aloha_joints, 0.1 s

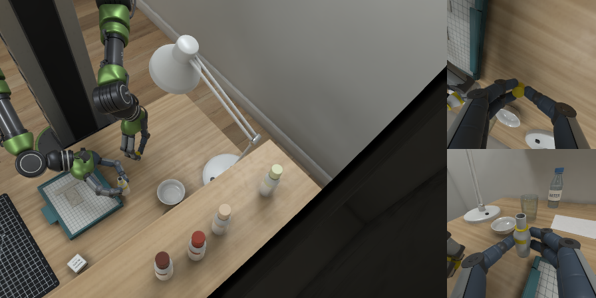R joints 6 0 60 86 -70 -19, 550 -96 77, 86 44 -27, 46 -89 3, 19, tips 0 -17 144, 12 20 147, -12 19 146. L joints -34 7 78 -22 -98 -32, 480 5 59, 30 -20 -93, -31 90 -30, 7, tips 0 11 144, 12 -14 146, -12 -14 146. Torso joints 739. Camera 1001 -226 983, -34 41 -84, 65 75 11
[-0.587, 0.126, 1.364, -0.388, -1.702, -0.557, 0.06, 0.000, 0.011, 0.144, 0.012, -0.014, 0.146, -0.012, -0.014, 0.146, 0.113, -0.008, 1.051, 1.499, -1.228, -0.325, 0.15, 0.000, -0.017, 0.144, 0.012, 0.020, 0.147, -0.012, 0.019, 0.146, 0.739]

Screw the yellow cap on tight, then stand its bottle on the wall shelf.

[-0.596, 0.179, 1.343, -0.189, -1.789, -0.121, 0.00, 0.000, -0.009, 0.134, 0.012, 0.005, 0.138, -0.012, 0.005, 0.138, 0.166, -0.017, 1.084, 1.467, -1.264, -0.308, 0.04, 0.000, 0.006, 0.133, 0.012, 0.000, 0.139, -0.012, -0.001, 0.139, 0.739]
